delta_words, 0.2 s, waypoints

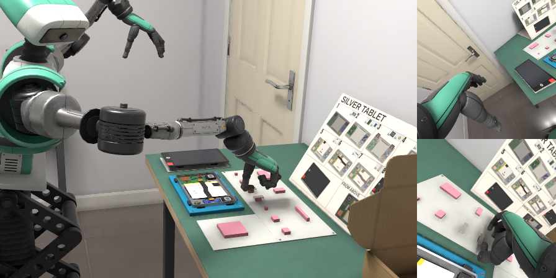R 160 611 1322, 0 100 0, 95 0 30, 18, tips 17 24 106, 17 70 108, 6 44 74, -10 40 66, -22 39 59. L -201 327 1737, 0 100 0, -96 0 -29, 96, tips 15 12 123, 21 -106 124, 4 -106 125, -13 -107 122, -28 -104 102. Base. Camera 1494, 1 33 94, 100 -3 0

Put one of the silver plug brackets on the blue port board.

R left 1 down 5 open 1t500500500i500500500m500500499r500500499l500500500 L right 0 B500500500
